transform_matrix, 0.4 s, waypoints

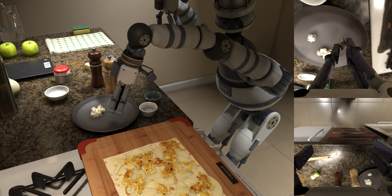R 343 -78 176, 0 0 -100, 0 100 0, 120. L 639 164 64, 35 -6 -94, 34 94 7, 14. Camera 832 853 529, -34 -78 -52, -92 40 -1
right matrix: -1.000 0.001 0.000 0.343 0.001 1.000 0.000 -0.078 0.000 0.000 -1.000 0.176; gripper: 0.120
left matrix: -0.875 0.338 0.346 0.639 0.340 0.939 -0.057 0.164 -0.344 0.068 -0.937 0.064; gripper: 0.014

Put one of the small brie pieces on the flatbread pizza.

right matrix: -1.000 0.001 0.001 0.343 0.001 1.000 0.000 -0.078 -0.001 0.000 -1.000 0.176
left matrix: -0.851 0.276 0.447 0.629 0.300 0.954 -0.020 0.239 -0.432 0.117 -0.894 0.130
